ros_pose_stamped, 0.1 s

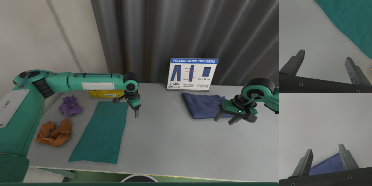R 402 -436 198, 0 0 -100, 33 94 0, 55. L 496 40 166, -1 0 -100, 86 51 -1, 87. Base. Head 0 42. Camera 137 -2 631, 74 0 -67, 0 -100 0
right_pose: {position: {x: 0.4020, y: -0.4362, z: 0.1983}, orientation: {x: -0.166, y: -0.986, z: 0.000, w: 0.002}}
right_gripper: {position: 0.0550}
left_pose: {position: {x: 0.4959, y: 0.0395, z: 0.1662}, orientation: {x: -0.497, y: -0.868, z: 0.003, w: 0.003}}
left_gripper: {position: 0.0869}
base: {forward: 0.0000, left: 0.0000, turn_left: 0.000}
head: {pan: -0.001, tilt: 0.733}

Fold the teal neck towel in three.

right_pose: {position: {x: 0.4026, y: -0.4360, z: 0.1981}, orientation: {x: -0.166, y: -0.986, z: 0.000, w: 0.002}}
left_pose: {position: {x: 0.4965, y: 0.0397, z: 0.1659}, orientation: {x: -0.497, y: -0.868, z: 0.003, w: 0.003}}
base: {forward: -0.0095, left: 0.0538, turn_left: 0.000}
